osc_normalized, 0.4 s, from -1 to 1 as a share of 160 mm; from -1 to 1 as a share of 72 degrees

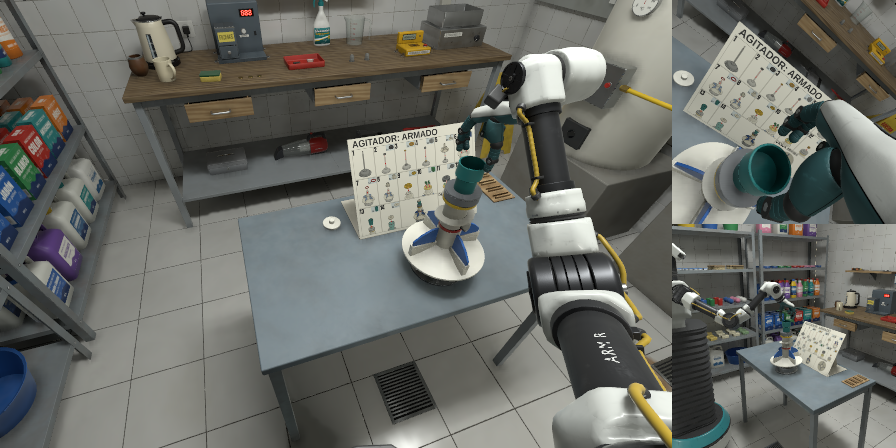R 561 -498 364, 0 0 -100, 100 0 0, 70, tips 15 4 124, 24 89 126, 6 89 125, -10 41 65, -21 40 59. Base. Head -18 42. Camera 89 -31 733, 68 -23 -70, -31 -95 1

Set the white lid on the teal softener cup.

[0.001, -0.003, 0.039, 0.000, 0.000, 0.000, -0.47, 0.000, 0.000, 0.000, 0.000, 0.000, 0.000, 0.000, 0.000, 0.000, 0.000, -0.006, 0.006, 0.000, 0.000, 0.000, 0.000, 0.000, 0.000, 0.000, 0.000]
